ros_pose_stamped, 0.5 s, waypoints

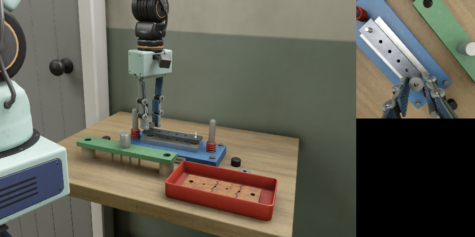R 443 57 83, 0 0 -100, -99 13 0, 26. Base. Camera -134 -499 355, 74 59 -31, 63 -77 3
pose: {position: {x: 0.4429, y: 0.0571, z: 0.0833}, orientation: {x: 0.661, y: -0.750, z: 0.002, w: 0.001}}
gripper: {position: 0.0263}
base: {forward: 0.0000, left: 0.0000, turn_left: 0.000}

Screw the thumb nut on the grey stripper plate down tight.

pose: {position: {x: 0.4415, y: 0.0576, z: 0.0853}, orientation: {x: 0.463, y: -0.886, z: 0.002, w: -0.001}}
gripper: {position: 0.0385}
